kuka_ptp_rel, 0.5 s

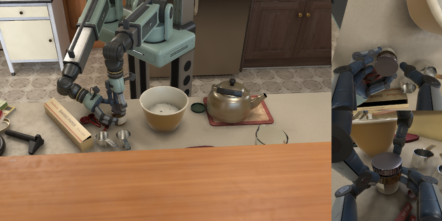R joints -32 73 197 71 -75 -12, 466 353 35, -35 86 -37, 92 38 0, 49, tips 0 -32 144, 12 34 147, -12 34 147. L joints 25 93 34 0 -92 -133, 463 359 78, 1 0 -100, 31 95 0, 58, tips 0 38 145, 12 -37 146, -12 -37 147. Torso joints 693. Camera 1155 1197 895, -60 -51 -61, -65 76 1

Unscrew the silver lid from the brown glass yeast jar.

R: GRIP(34.2)
L: GRIP(44.8)
L: SET_thumb({thumb_x 0.0, thumb_y -1.5, thumb_z 0.6})
L: SET_index({index_x 0.0, index_y 7.3, index_z 0.1})
L: SET_middle({middle_x 0.0, middle_y 5.1, middle_z 0.1})
